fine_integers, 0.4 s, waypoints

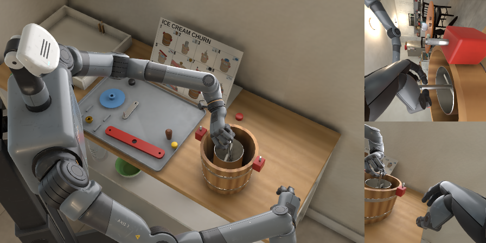R 694 -236 243, 5 49 -87, 68 62 38, 39, tips 17 19 124, 26 75 125, 6 75 124, -13 40 67. L 621 35 213, 52 -57 -64, 59 78 -21, 5, tips 17 -30 108, 25 -59 110, 6 -45 63, -14 -43 57. Base. Camera 260 -834 1572, 13 59 -79, 97 -23 -2
69370,-23590,24259,-10868,-26970,-7279,3912,1697,1907,12368,2605,7456,12460,560,7480,12433,-1311,4039,6689,62094,3546,21338,6323,22409,-5775,519,1723,-3018,10830,2499,-5871,10958,560,-4504,6342,-1357,-4305,5657,0,0,0

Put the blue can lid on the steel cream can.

69384,-23573,24255,-10867,-26969,-7277,3930,1707,1887,12368,2597,7468,12459,560,7487,12429,-1313,4043,6737,62095,3556,21295,6325,22419,-5771,1728,1729,-2270,10779,2593,-6914,10860,560,-4393,7371,-1344,-4049,6496,2,0,-3
